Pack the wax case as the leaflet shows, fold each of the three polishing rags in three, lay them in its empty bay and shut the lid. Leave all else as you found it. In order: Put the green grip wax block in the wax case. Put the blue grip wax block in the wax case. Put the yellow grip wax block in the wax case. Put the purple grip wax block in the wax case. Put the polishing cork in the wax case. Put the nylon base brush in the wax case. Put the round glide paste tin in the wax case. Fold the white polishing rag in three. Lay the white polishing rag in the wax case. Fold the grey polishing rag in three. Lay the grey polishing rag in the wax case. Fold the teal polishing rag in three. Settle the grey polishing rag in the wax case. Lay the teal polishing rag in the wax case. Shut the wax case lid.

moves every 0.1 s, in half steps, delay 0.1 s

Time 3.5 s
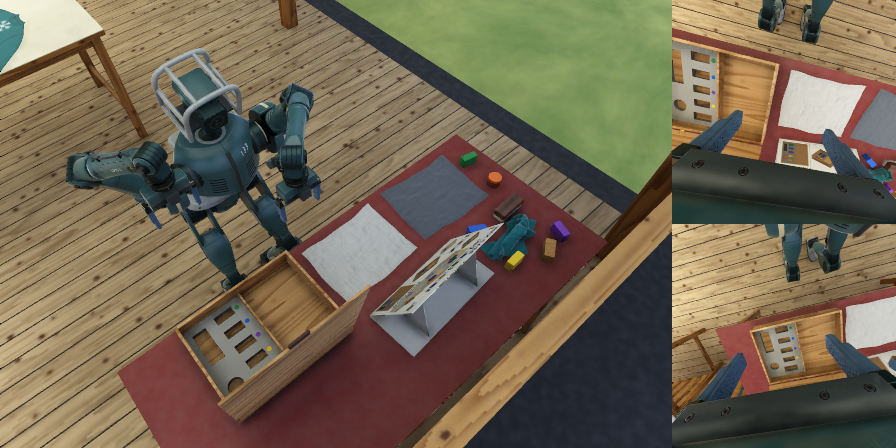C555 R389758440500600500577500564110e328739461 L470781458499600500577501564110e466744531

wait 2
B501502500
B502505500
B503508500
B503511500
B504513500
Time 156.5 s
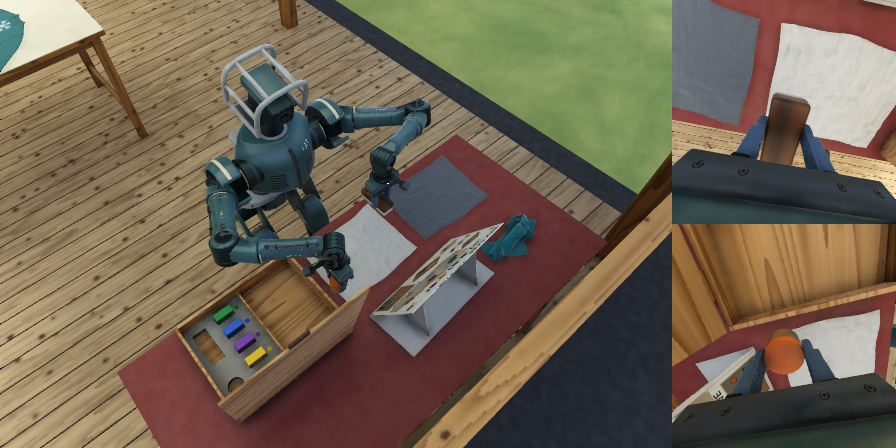C555 R491832424500600500436500577049e416783426 L530832500500600500423500436046e564793565

B500461499
B500460499
B500460500
B501459500
B501459500
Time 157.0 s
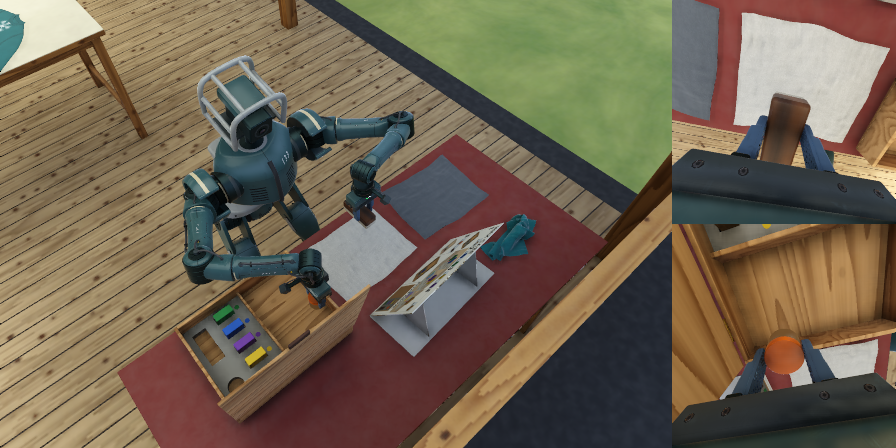C555 R474832409500600500436500577049e397783409 L513832485500600500423500436046e545793549

B500458500
B500458500
B500458500
B501459500
B500459500
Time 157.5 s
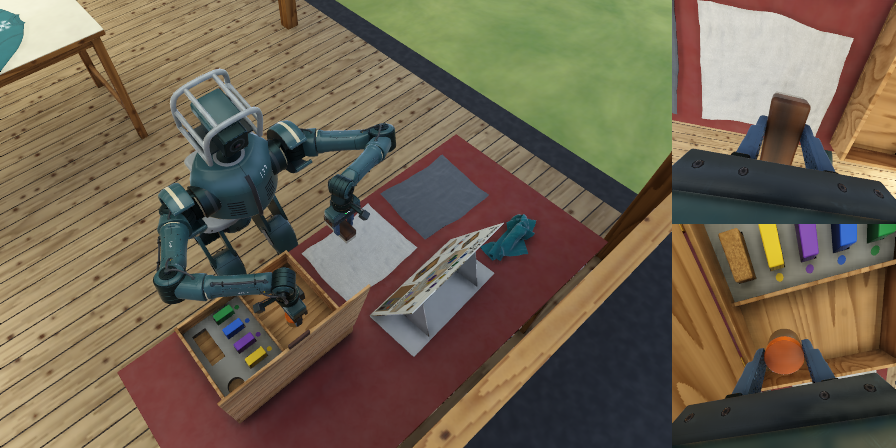C555 R459832396500600500436500577049e384783398 L498832473500600500423500436046e531793537

B500460500
B500461500
B501461500
B501462500
B500464500
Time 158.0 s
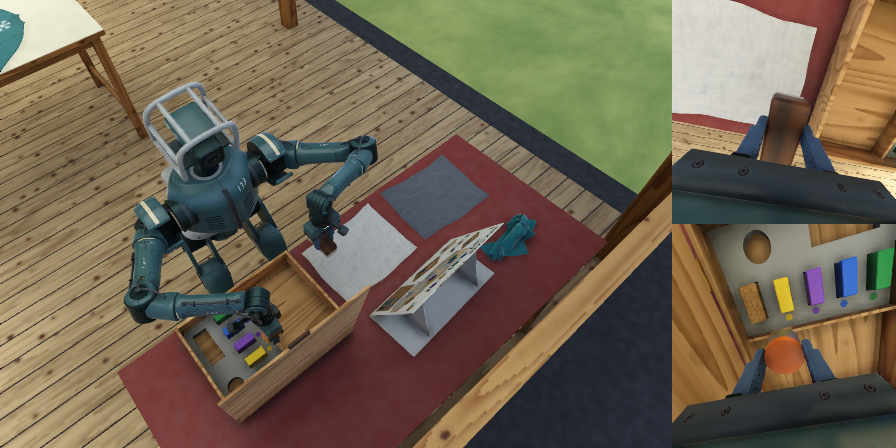C555 R443832383500600500436500577049e368783384 L482832459500600500423500436046e515793524

B500465500
B500467500
B500468500
B500470499
B501472500
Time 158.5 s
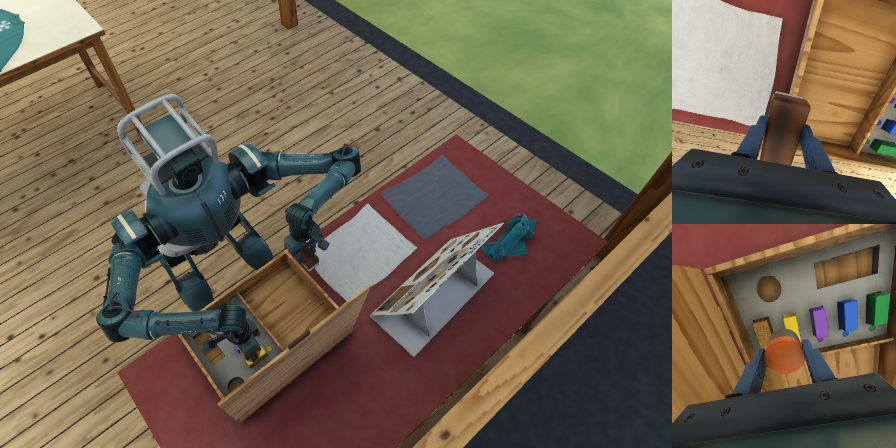C555 R428832370500600500436500577049e351783371 L467832446500600500423500436046e499793510

B501474500
B500477500
B500478500
B500481500
B500483500
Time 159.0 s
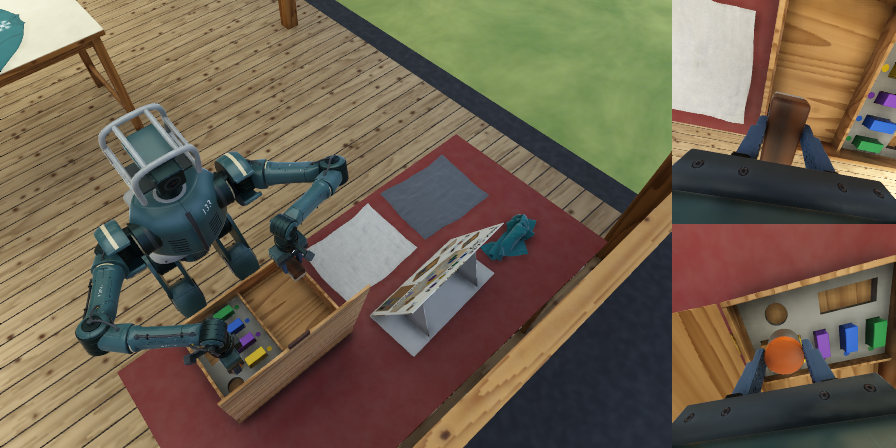C555 R419832362500600500436500577049e344783364 L458832439500600500423500436046e491793503

B500486500
B500488500
B500490500
B500493500
B500496500
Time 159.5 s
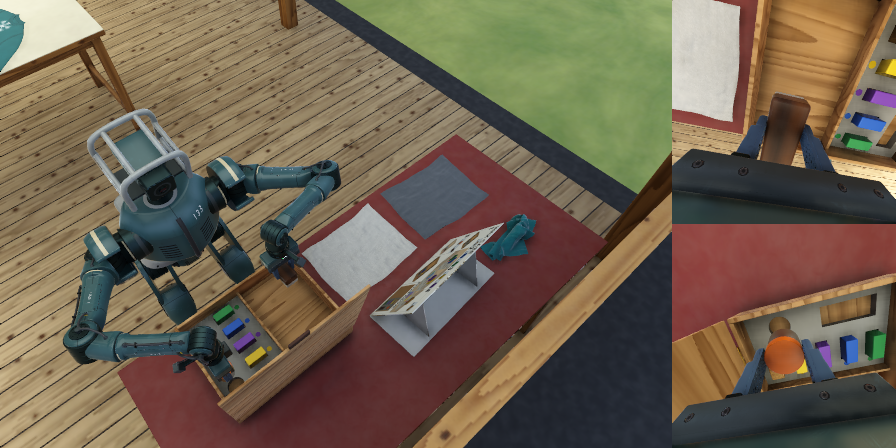C555 R413832358500600500436500577049e338783360 L452832434500600500423500436046e486793499

hold
hold
hold
R500512500
R503526499
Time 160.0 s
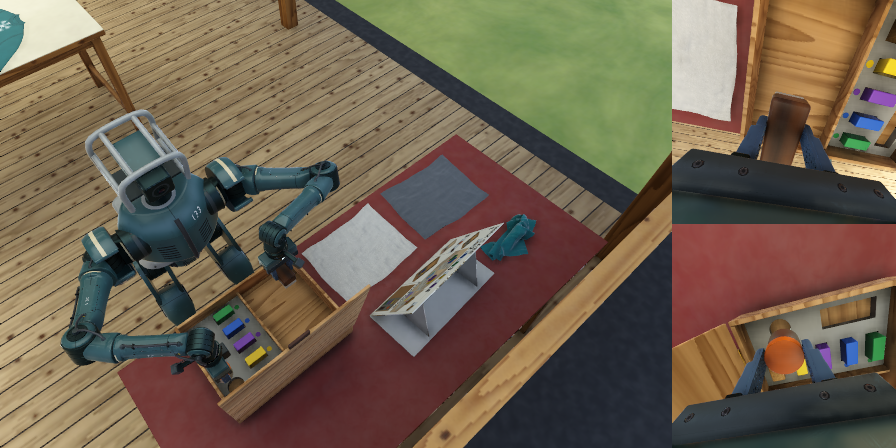C555 R412832357500600500436500577049e337783359 L451832433500600500423500436046e485793498

R505544497
R508554496
R505560497
R506560495
R505554497e505520497
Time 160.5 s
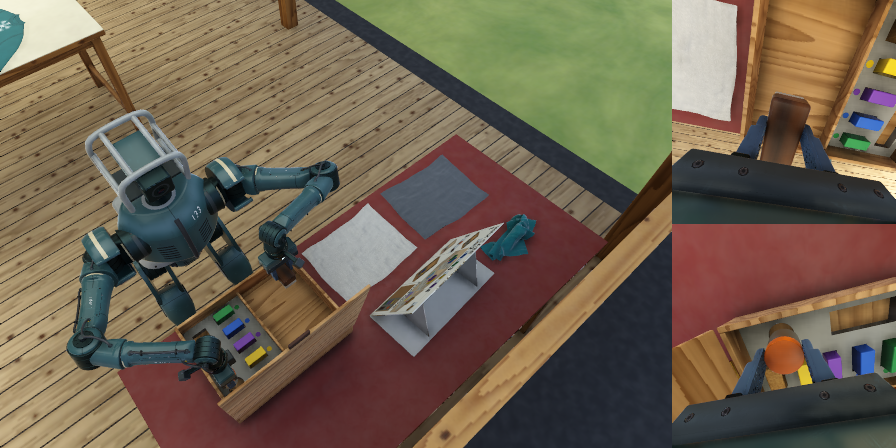C555 R414846356500600500436500577049e339790357 L451832433500600500423500436046e485793498

R505544497e504514499
R504530499
R503522499500498500500
hold
R500502500
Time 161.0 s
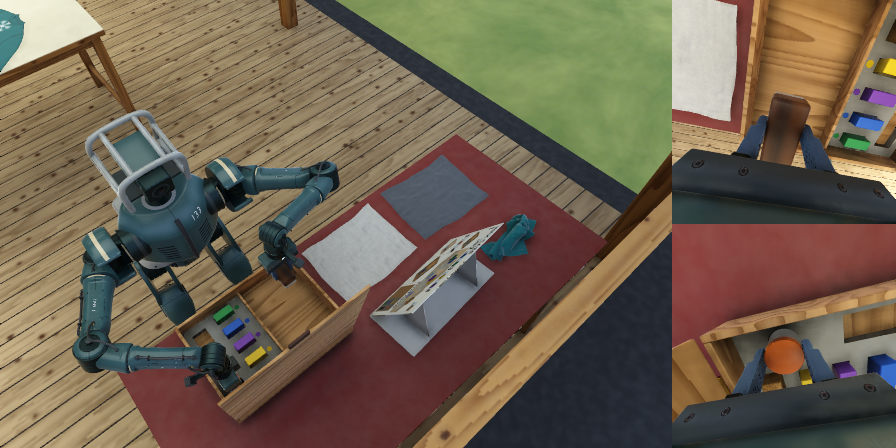C555 R415854356500600500436500576049e340793357 L451832433500600500423500436046e485793498

hold
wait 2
R504502499
R508504500
R506506502
R502506501
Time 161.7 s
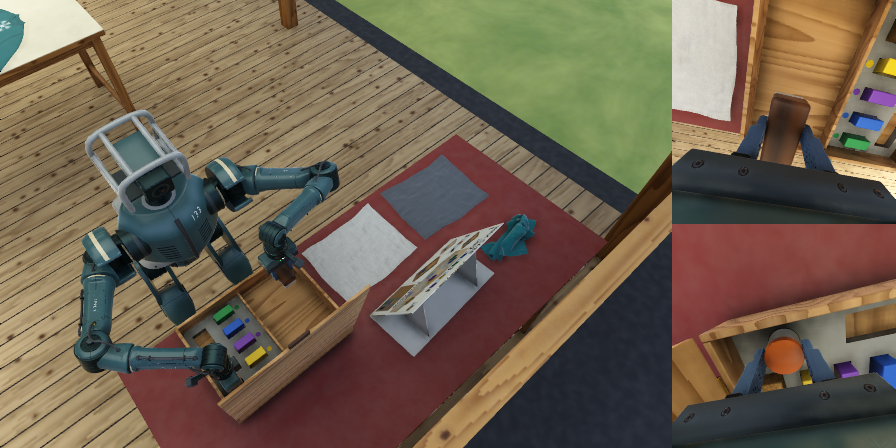C555 R416855356500600500436500576049e341794357 L451832433500600500423500436046e485793498

R500508500
R500510500
R500510500
R499508502
R500508500
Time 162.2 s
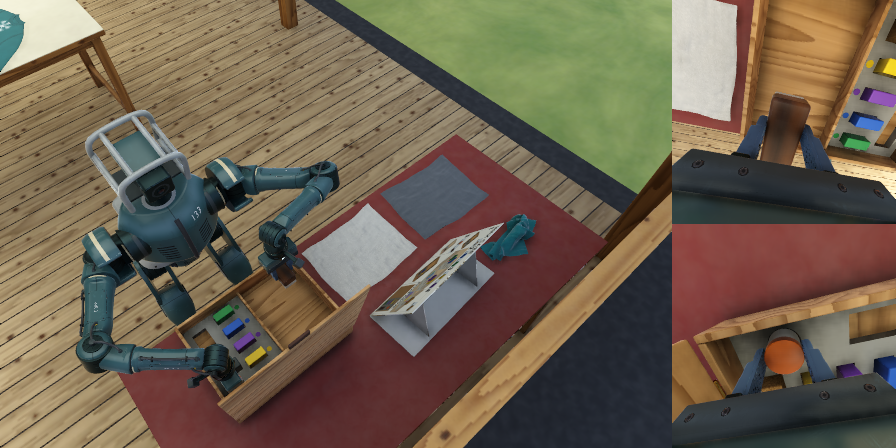C555 R416857356500600500436500576049e341795357 L451832433500600500423500436046e485793498

R500510500
R500510500
R500508500
R500508500
R500510500
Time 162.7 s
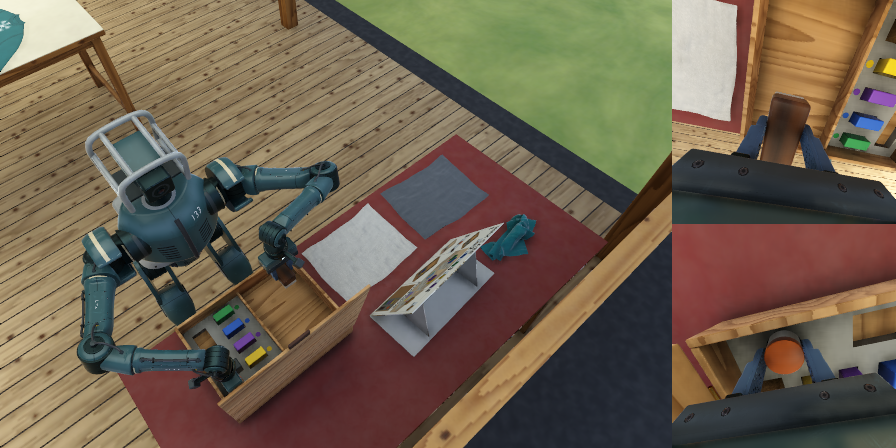C555 R416859356500600500436500577049e341796357 L451832433500600500423500436046e485793498

R500510500
R498510499
R500500500
hold
hold
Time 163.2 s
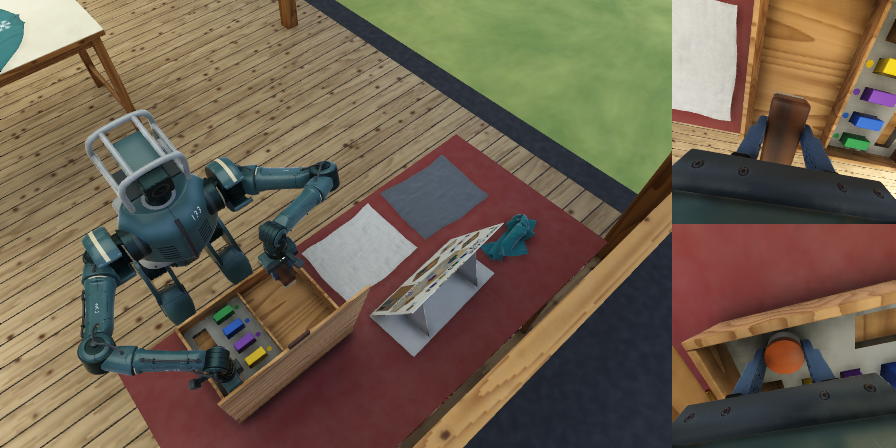C555 R416860356500600500436500577049e341797357 L451832433500600500423500436046e485793498

hold
hold
hold
R498500499500500500511
hold
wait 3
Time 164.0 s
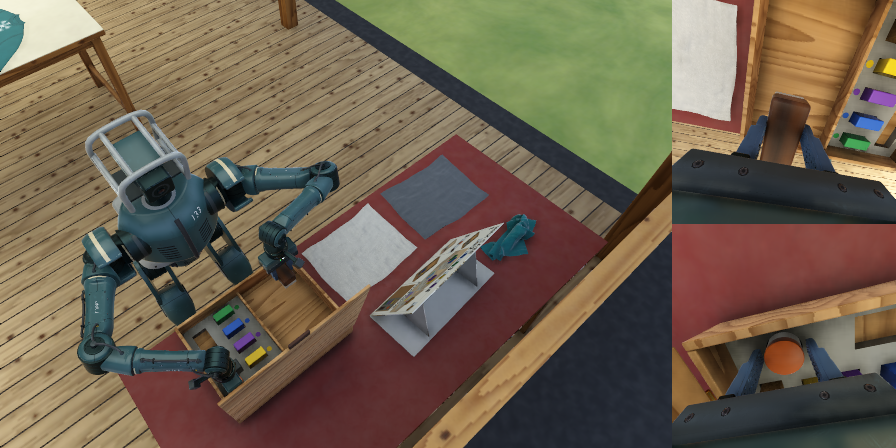C555 R416860356500600500436500576060e341797357 L451832433500600500423500436046e485793498

hold
R500484500
R500466500
R500444500
R496432499
R485430495500502500500
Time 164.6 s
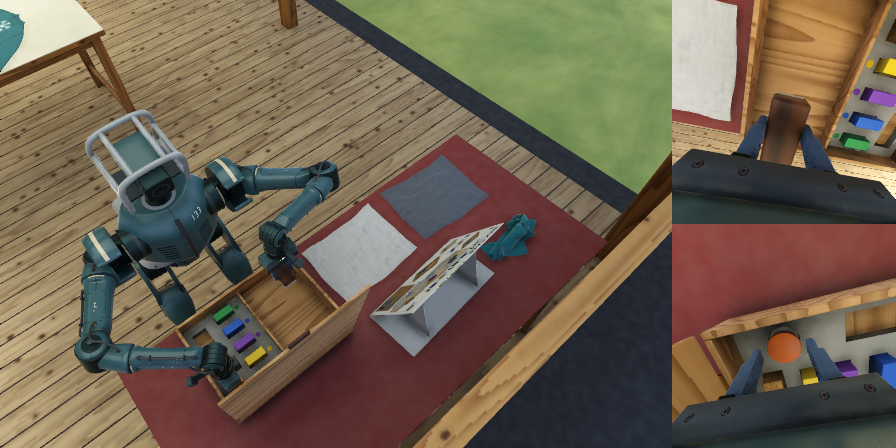C555 R416852356500600500436500576060e341794357 L451832433500600500423500436046e485793498

R475434494e473466500
R469446492e471470499
R469456492
R475470494
R483478495
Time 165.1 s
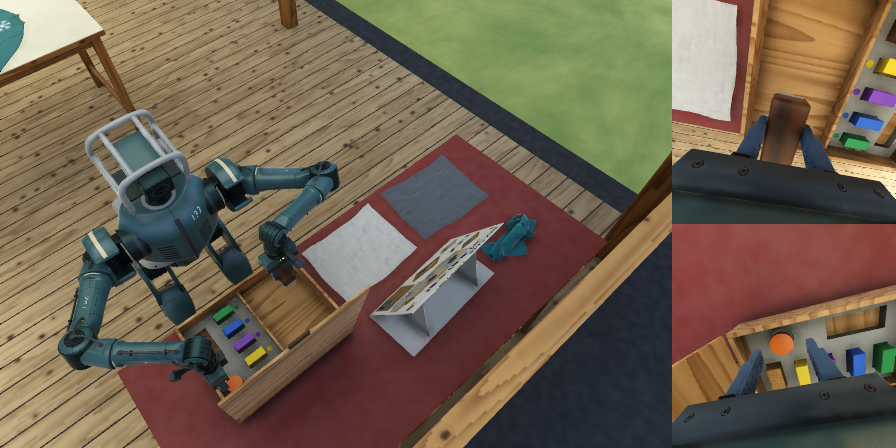C555 R409837354500600500436500577060e334787357 L451832433500600500423500436046e485793498

R492488498
hold
hold
hold
R484500497 L485500489
R466496494 L466500475
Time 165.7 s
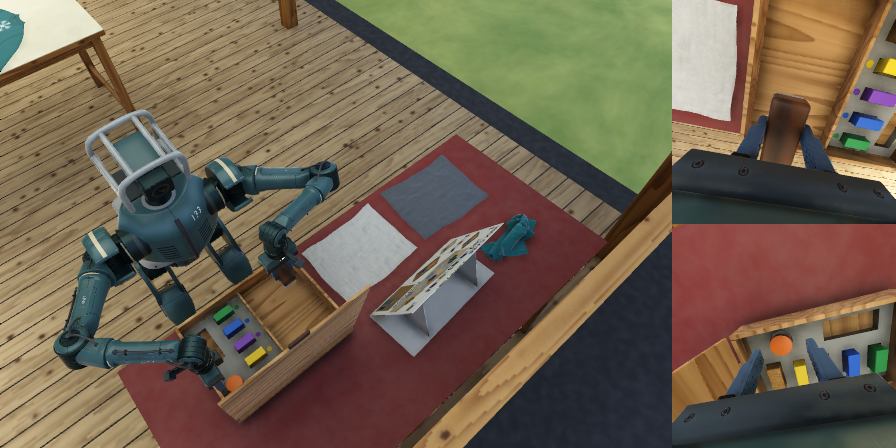C555 R407835354500600500436500577060e332786357 L451832433500600500423500436046e485793498

R447492490 L444502457
R435492488 L431502447
R429492486 L422502442
R427490485e428498503 L422502442
R428490488 L424502443
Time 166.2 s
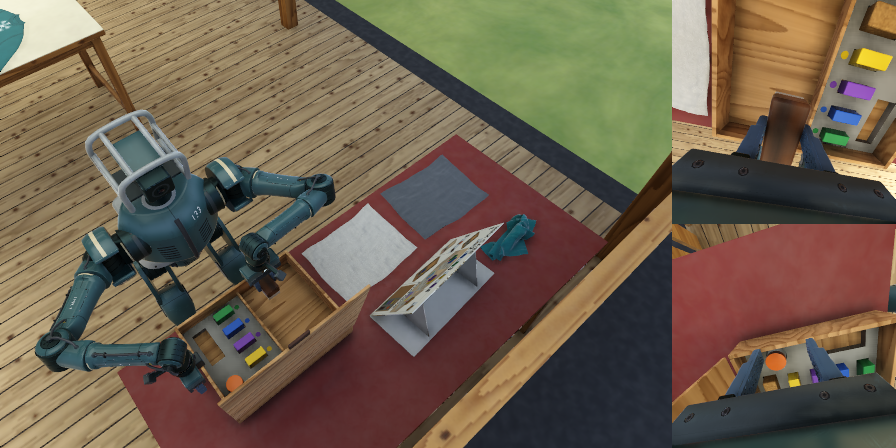C555 R394834351500600500436500577060e319787356 L437832422500600500423501436046e481791481

R426490487500500500500 L422502442
R426490487 L422502442
R427490485 L422504442
R429490486 L424504443
R428490488 L424502443
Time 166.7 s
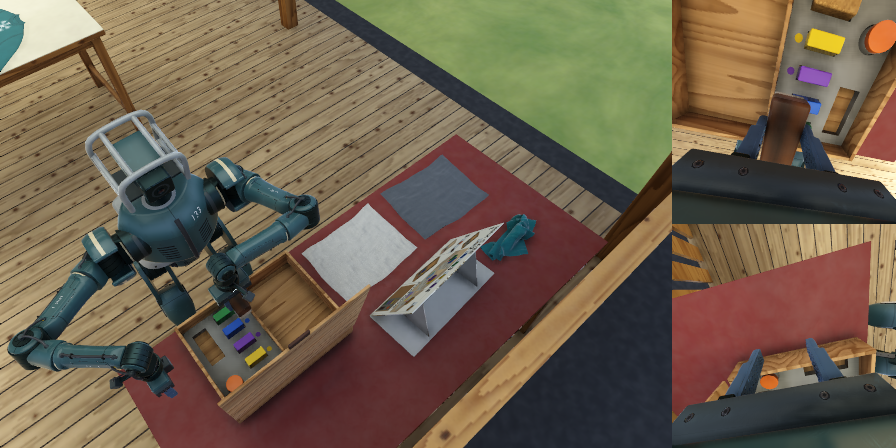C555 R375831348501600500436501577060e301788358 L417833407501600500423501436046e469788459

R426490487 L422502442
R429492486 L424502443
R437492488 L433502447
R446492491 L444502457
R460494494 L459502470
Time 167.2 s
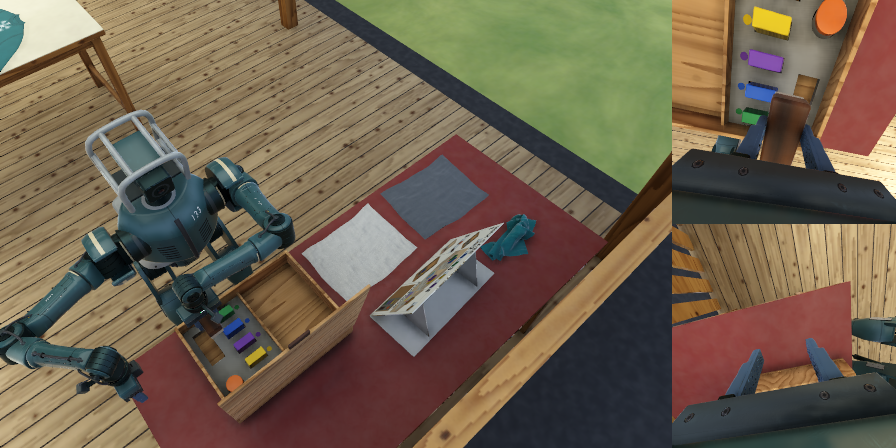C555 R356829345501600500436501577060e285792363 L397834392501600500423501436046e451787442

R474496496 L471500478
R486498498 L487500489
R496500499 L497500497
hold
hold
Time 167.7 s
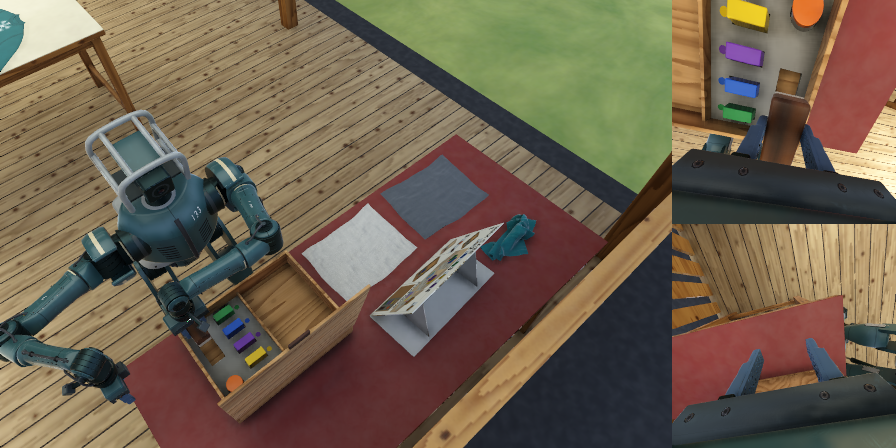C555 R350828344501600500436500577060e281794366 L391834387500600500423500436046e444787438

hold
hold
L503510497
L507524490
L513542485
L514552481501500503500
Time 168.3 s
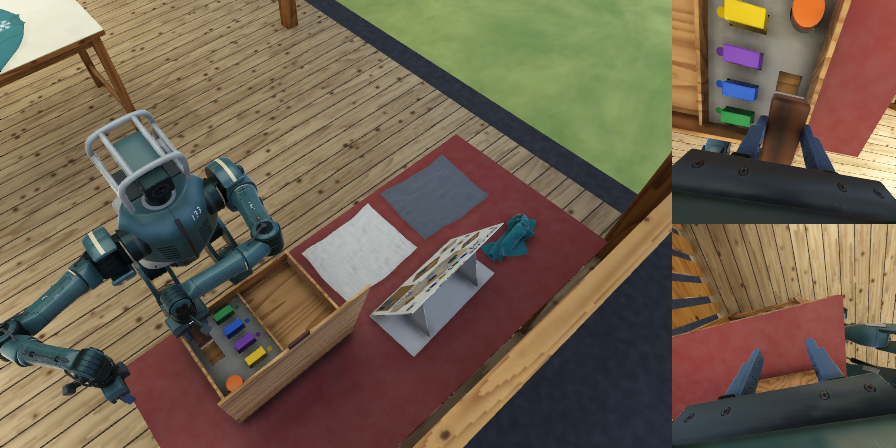C555 R350828344500600500436500577060e281794366 L392839386500600500423500436046e445790438

L514560483
L512560487
L509554492
L504544495
L501534496
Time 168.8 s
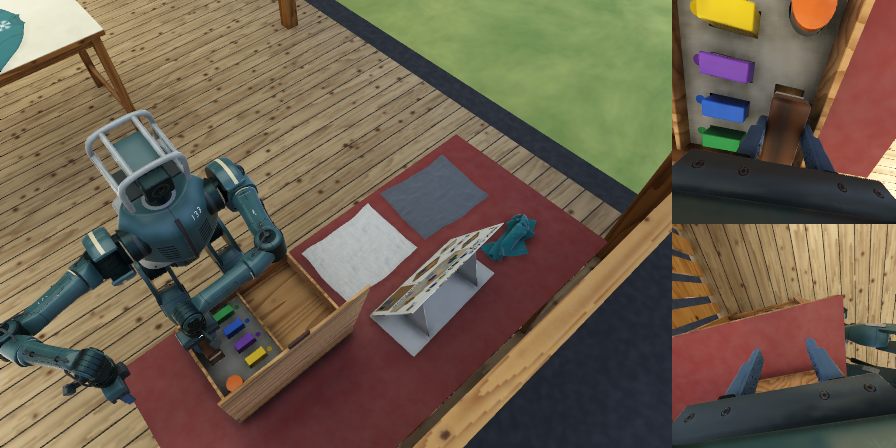C555 R350828344500600500436500577060e281794366 L395853383499600501423500436046e446796437

L501522498
L501510498
hold
L500500500
hold
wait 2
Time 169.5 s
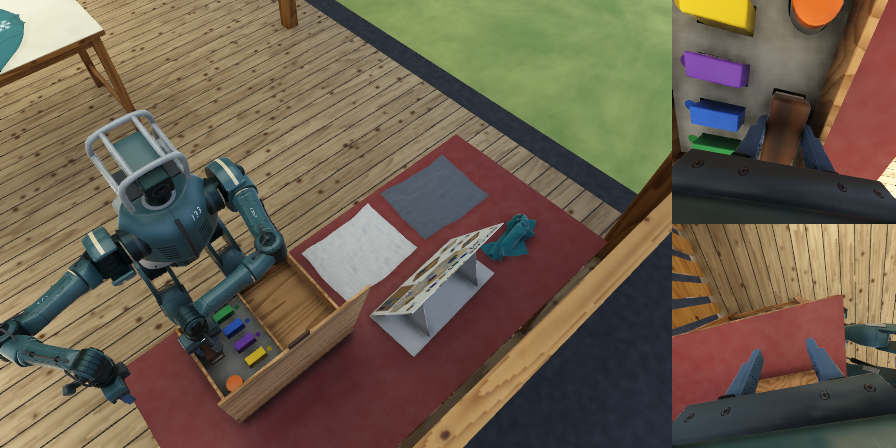C555 R350828344500600500436500577060e281794366 L395857382500600500423500436046e446799437

hold
L500500500
L500504500
L499508502
L499508502
L500508500
L501508498
L500508500
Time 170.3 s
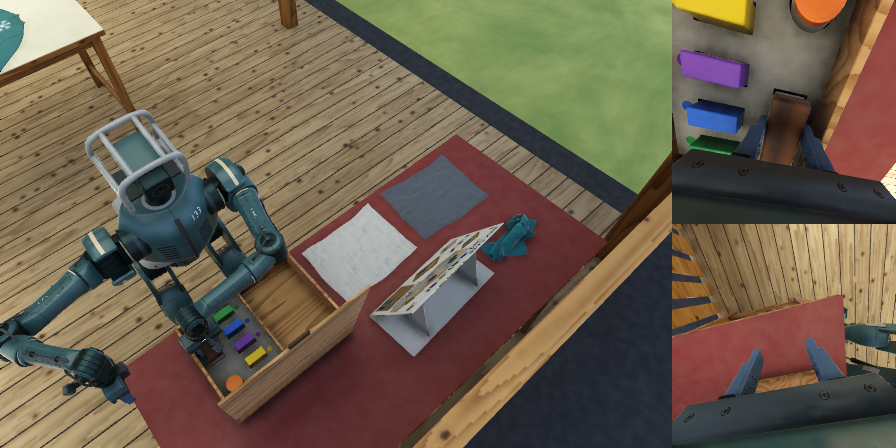C555 R350828344500600500436500577060e281794366 L395859382500600500423500436046e446800437

L500508500
L500508500
L500508500
L500510500
L500510500
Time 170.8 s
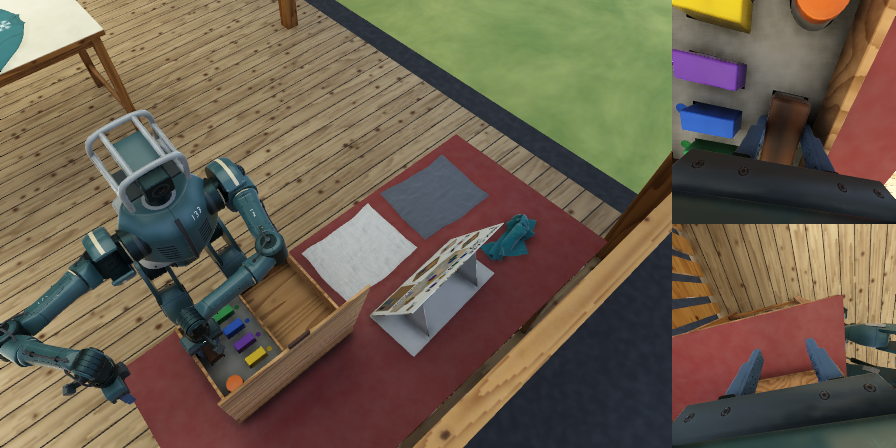C555 R350828344500600500436500577060e281794366 L395861382499600500423500436046e446801437

L500508500
L500510500
L500500500
hold
hold
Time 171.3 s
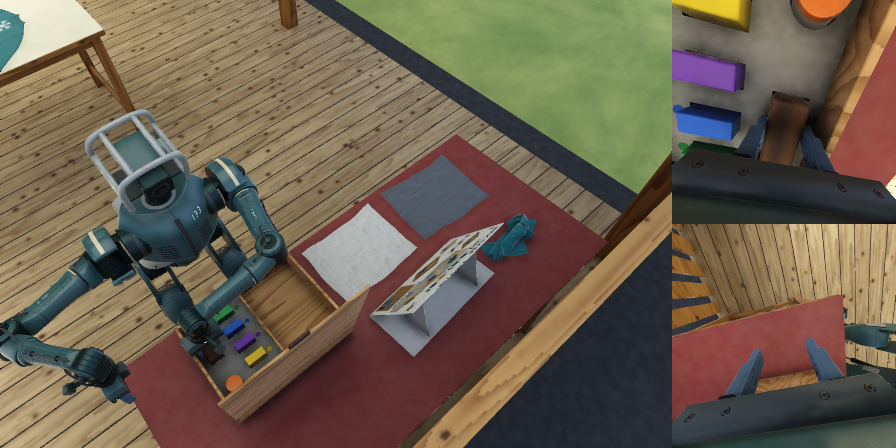C555 R350828344500600500436500577060e281794366 L395862382499600500423500436046e446802437

hold
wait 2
L500500500500500500510
L500500500500500500506
hold
hold
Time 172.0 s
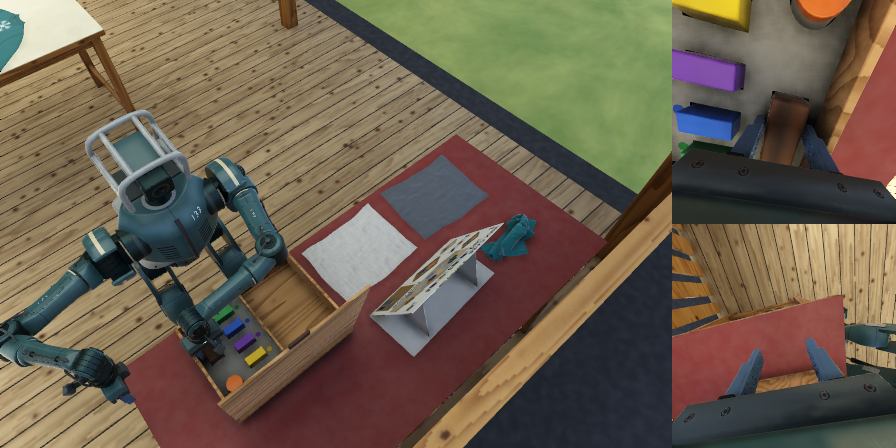C555 R350828344500600500436500577060e281794366 L395862382499600500423500436052e446802437

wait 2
L499480502
L499458502
L499432502
R502500501500498500495 L501418504499500497496
R508502502500490500500 L507420517499504497500
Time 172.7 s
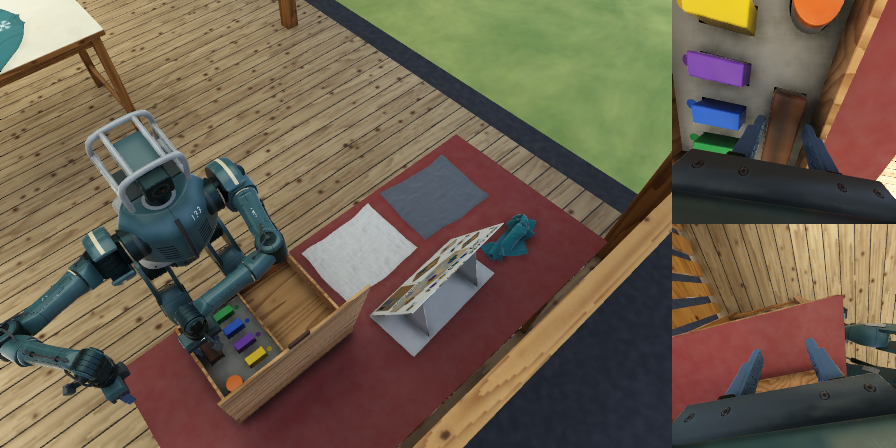C555 R350828344500600500436500577060e281794366 L395854383499600500423500436052e446798437

R515502505500480500500 L511432531500508500494
R522504505500472500500 L516446543500510500500
R525504506500468500500 L516456549500510500500
R530506511500466500500 L516466549500510500500
R534504517499466502495 L512476543502510501496
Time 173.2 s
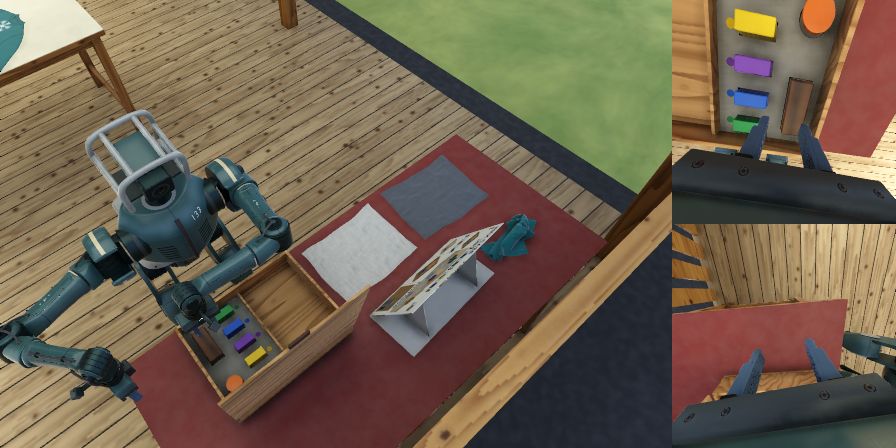C555 R354829345500600500423500563055e284793364 L398837391500600499419500441042e452789442

R539504523500464500500 L509488537503510499500
R542504526500466500495 L507494532502510501500
R544504528500466500500 L507496532500510500500
R544502528500466500495 L507498532500510500497
R542502528501466498500e532486491 L507498532500510500500
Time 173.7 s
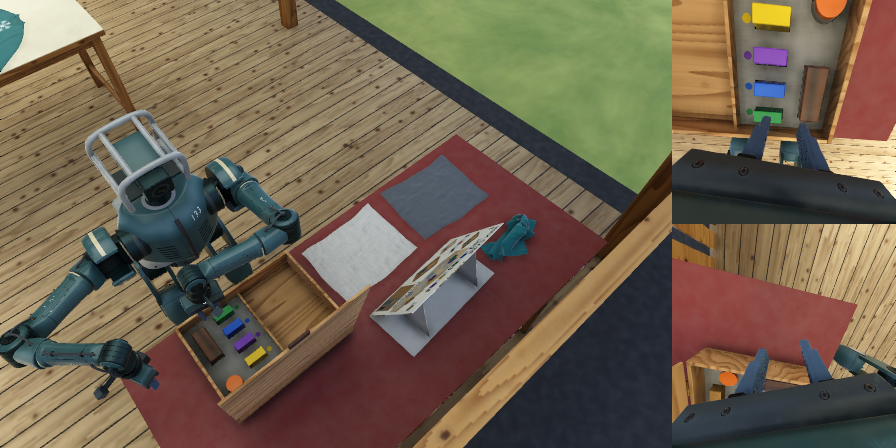C555 R366830351499600500406499533041e294792360 L401833401500600499414500449035e459787448

R542504526501466498495 L505498531502508501500
R544502526498464499500 L505498531500508500500
R544504528500466500500 L505498531500510500497
R544504528500466500500 L507496532500510500500
R542502526500466500496 L507496532502510501500
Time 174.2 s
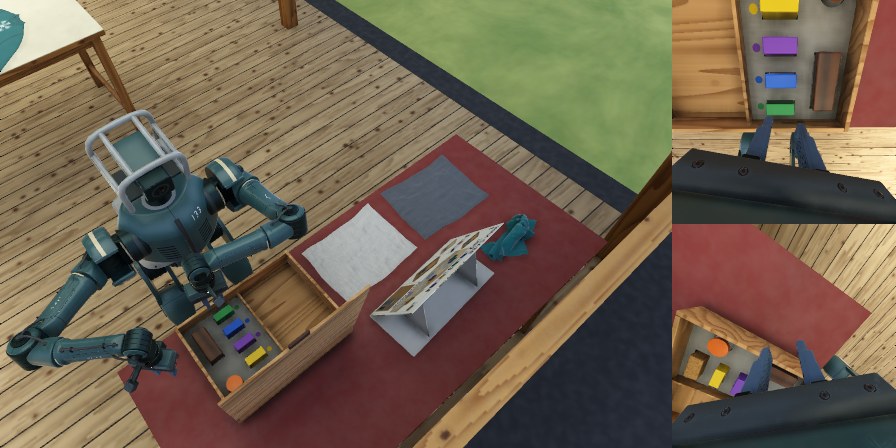C555 R376831358500600500400500506035e302789358 L402833409500600499410500456032e462787452

R542502526500466500500 L507496532502510501500
R542504526501466498500 L505498531500508500497
R536504524501470498500 L504498526501508498500
R531502520500474500497 L504498522501506498500
R522500515500482500500 L503498518500504500500
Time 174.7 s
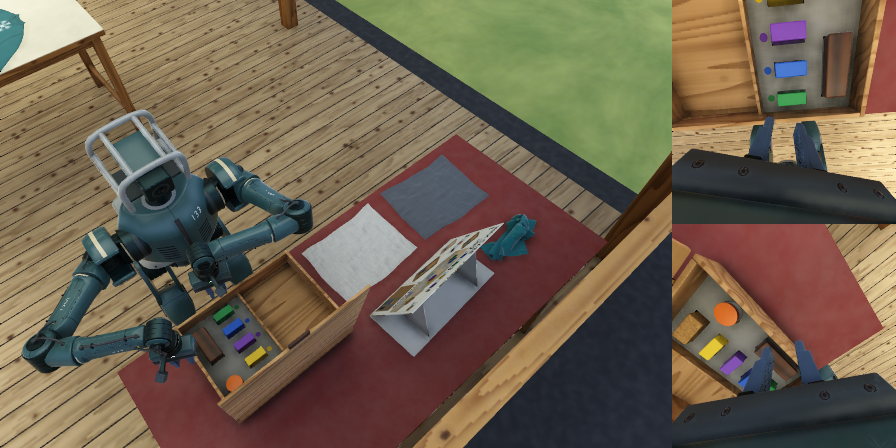C555 R387831365500600500404500473028e314789356 L403832417500600500407500464029e466787456

R516500509500488500500 L502500513500504500500
R507500504
R502502501 L499500502
Re497494501
R500500500
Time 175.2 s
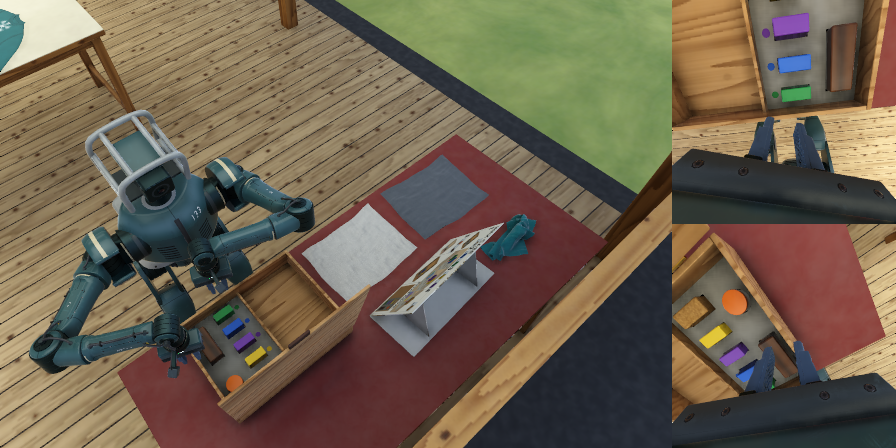C555 R390832366500600500406500466028e316788356 L404832419500600500406500466029e467787457

hold
hold
B500502501
B501505503
B502509505
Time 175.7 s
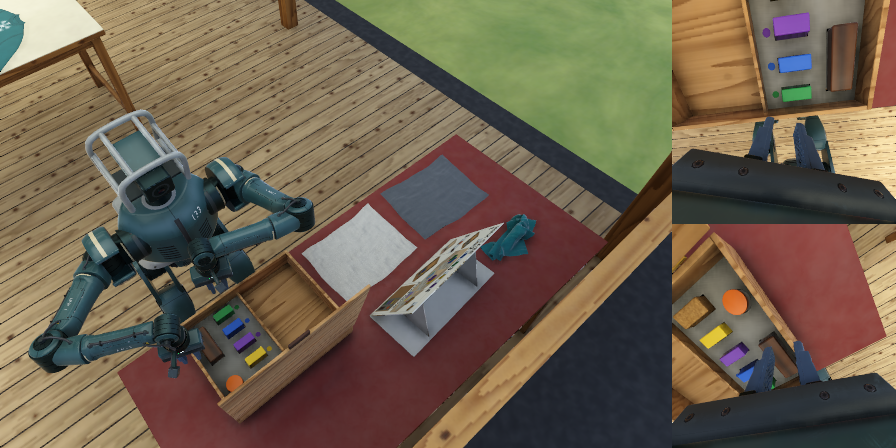C555 R391832367500600500406500466028e317788356 L404832420501600500406500466029e468787458

B504512506
B504515508
B505519510
B505522512
L502500501 B506525513
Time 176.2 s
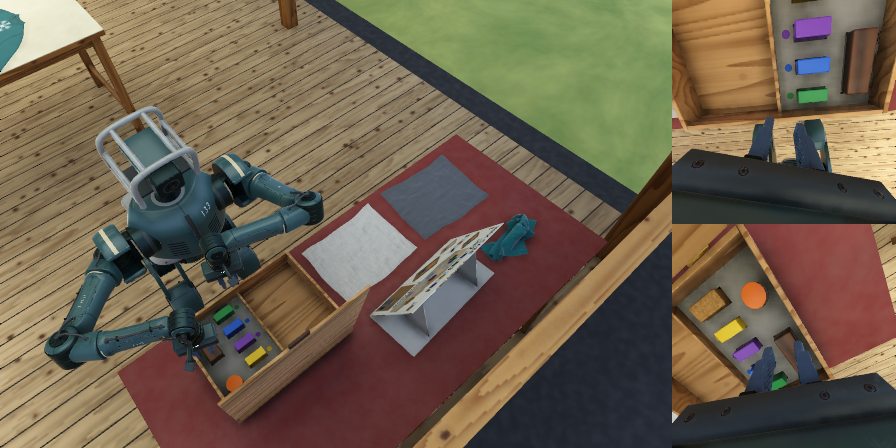C555 R401832371500600500407500463028e326788358 L413832425501600500407500463029e474787463

B507528515
B508531516
B508533517
B508535518
B509536519
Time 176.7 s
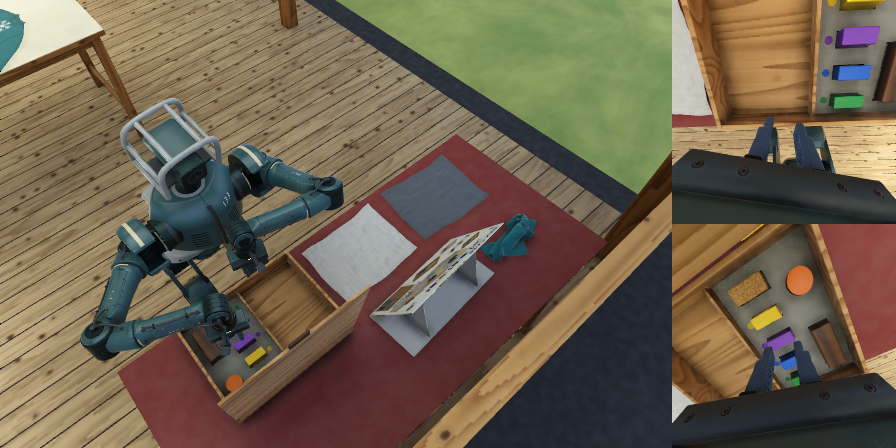C555 R421832381500600500409500458028e346788364 L431832435501600500409500458029e489787477

B509538520
B509539521
B509540521
B510540522
B510540522
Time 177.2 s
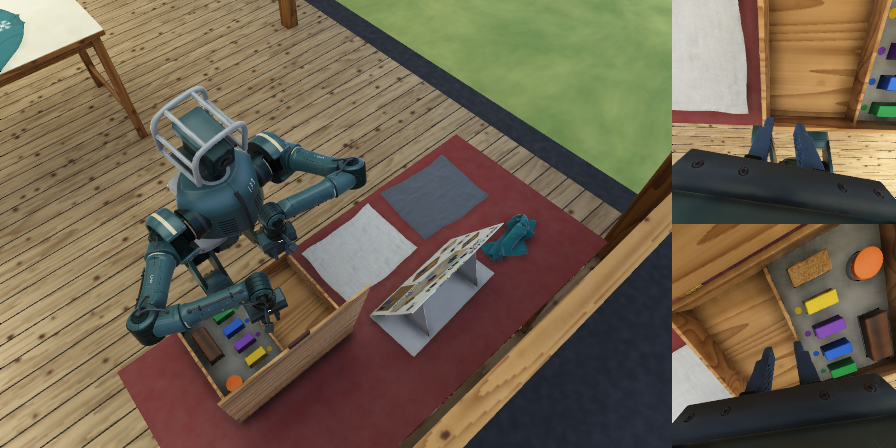C555 R447832396500600500413500451028e373788373 L452832451501600500413500451029e506787496

B510540521
B510541521
B509540521
B509538520
B509537519
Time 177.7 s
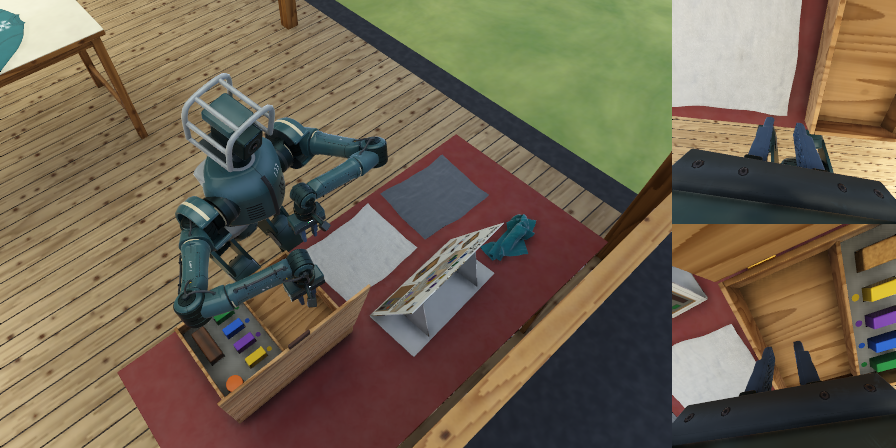C555 R475832415500600500417500444028e406788387 L475832470501600500417500444029e527787522

B509535519
B508533518
B507531517
B507528515
B506525513
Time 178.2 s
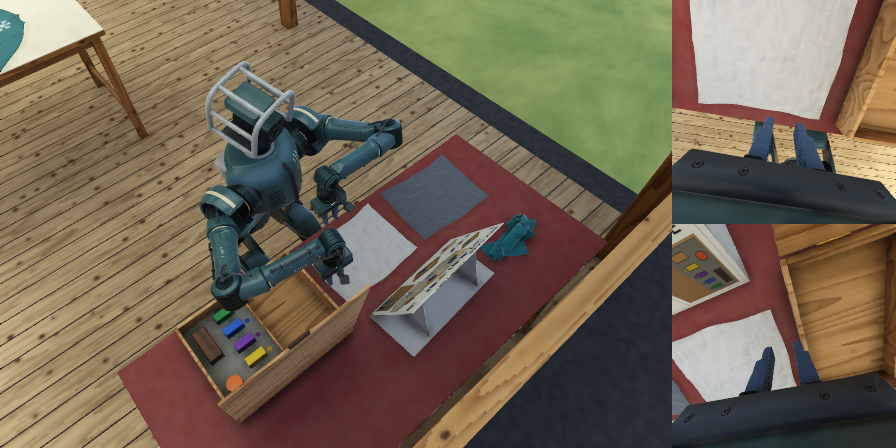C555 R492832429500600500420500439028e423788396 L490832484501600500421500439029e538787537

B506522512
B505520510
B504517509
B503513507
B502509505
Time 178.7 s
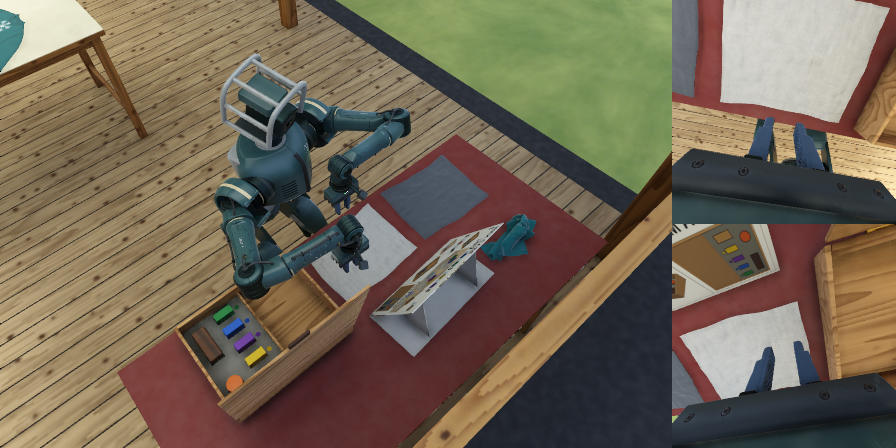C555 R505832440500600500423500436028e439788405 L500832495501600500423500436029e546787551

B502505502
hold
hold
hold
hold
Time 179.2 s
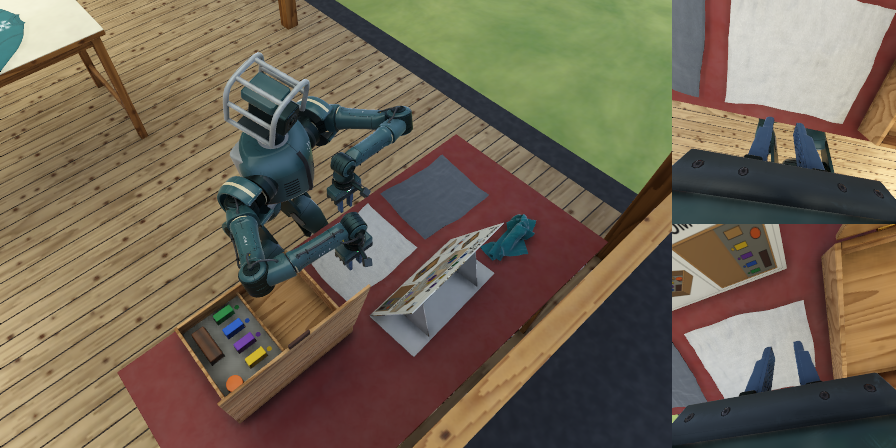C555 R506832441500600500423500436028e440788406 L501832496501600500423500436029e547787553

hold
R497510497 L488510490
R494520494 L477520480
R490532491 L462532469
R489540488 L452538460
R487544488 L445544454
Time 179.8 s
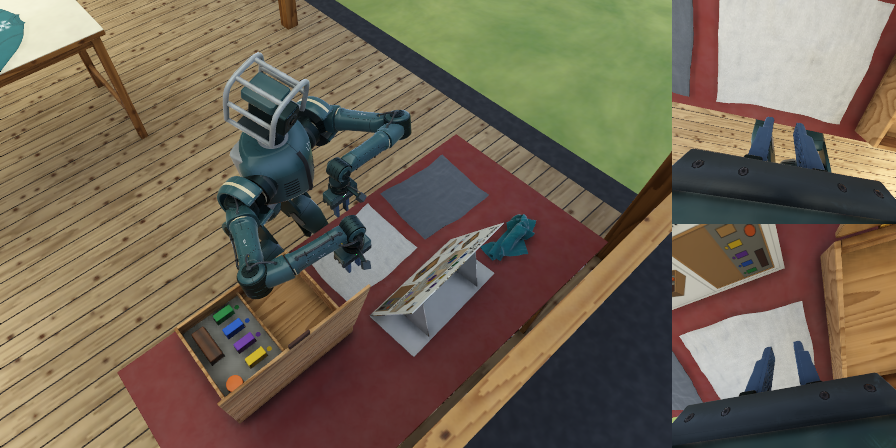C555 R505836440500600500423500436028e438791404 L495836491501600500423500436029e544789544

R486544485 L445544454
R487544488 L445544455499500502500
R487544488 L447544456
R487546488 L447546456
R487548488 L451548457
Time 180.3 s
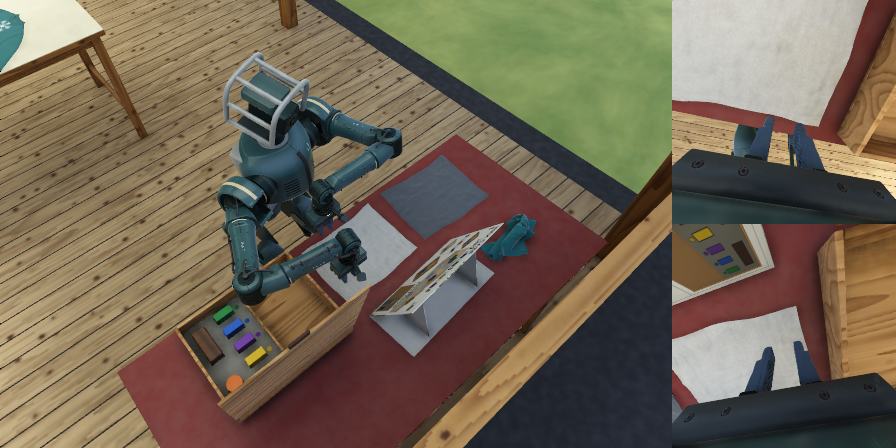C555 R502847437500600500423500436028e434795403 L482847480500600500423500436029e537793531

R490554491e489514496 L457556463
R494558494 L465564470
R495558494 L474562477
R497552495 L480554483
R499538497 L487540489
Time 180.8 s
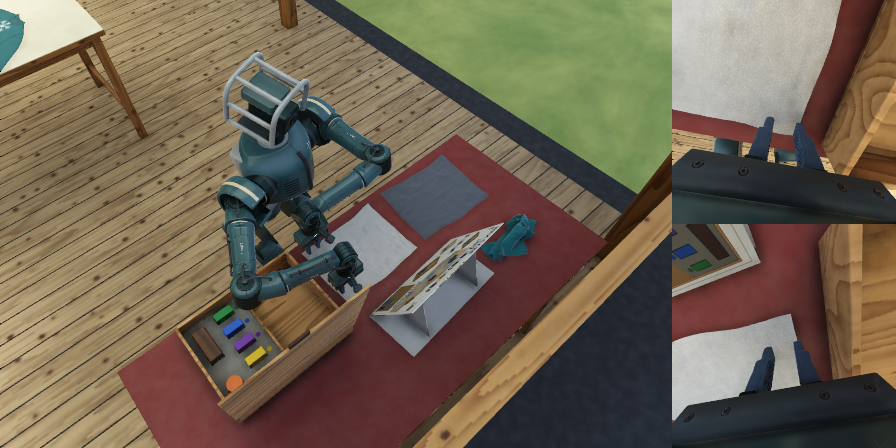C555 R499861434500600500423500436028e432800402 L472862471500600500423500436029e528800520

R499524497498500499500 L490526493
R500512500 L495512496
R500504500 L498504499
hold
hold
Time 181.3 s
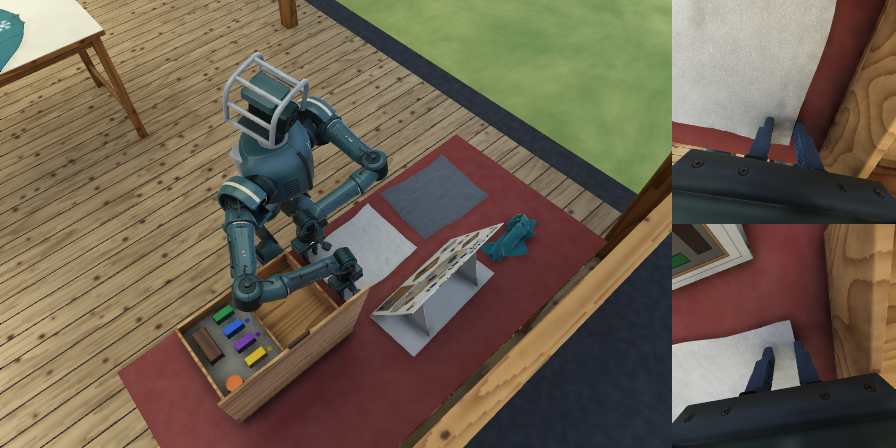C555 R499867434500600500423500436028e432803402 L469868469500600500423500436029e525803518

R500500500 L500502500
R503506503 L503506503
R506514506 L507512504
R505514504 L507512504
R502510501 L502508501
R500506500 L500506500
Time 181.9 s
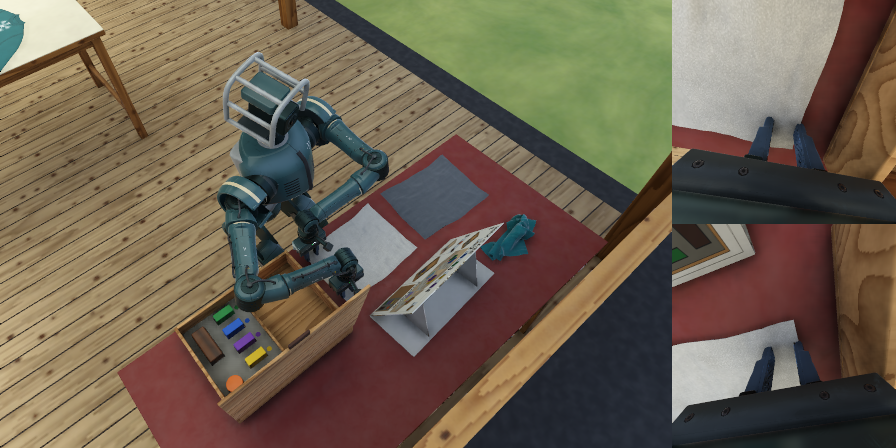C555 R500869435500600500423500436028e433804402 L470870470500600500423500436029e526804518

R500508500 L500506500
hold
hold
R500506500
hold
L500504500
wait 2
R502506501500500500495 L500504500500500500495
R501504503 L501504503
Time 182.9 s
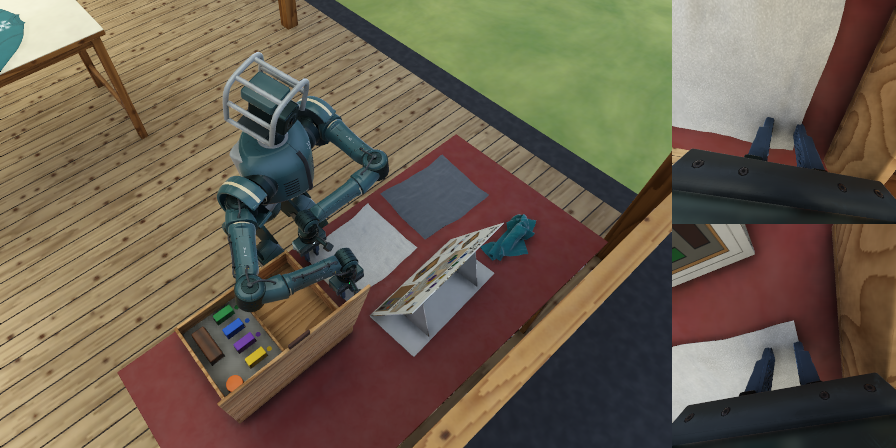C555 R500869435500600500423500436028e433804402 L470870470500600500423500436029e526804518

R503506503502500501492 L503504503502500501492
R503506503 L505504504
R503506503501500498497 L506506502500500500496
R503504503 L505506504
R503506503500500500495 L505504504501500498495
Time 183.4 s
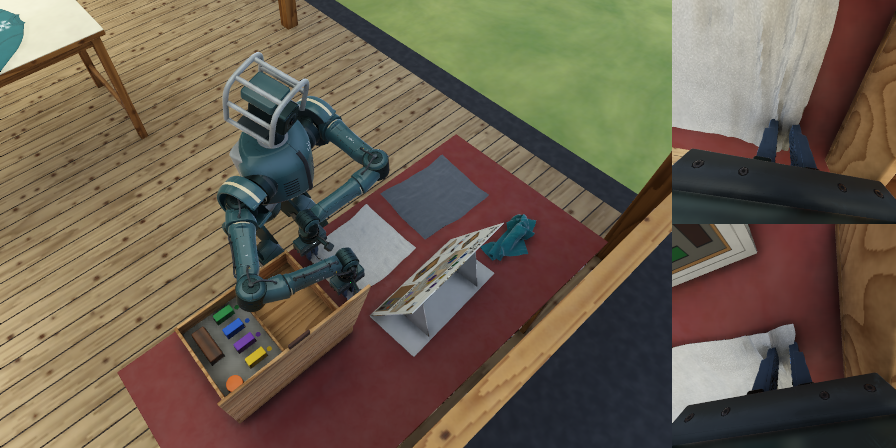C555 R501869435500600500423500436016e434804402 L471870471499600500423499436016e527804519

R503506503 L505504504
R503506503500500500497 L503506503502500501497
R504506501 L505506504
R504506501500500500497 L505506504500500500496
R504506501
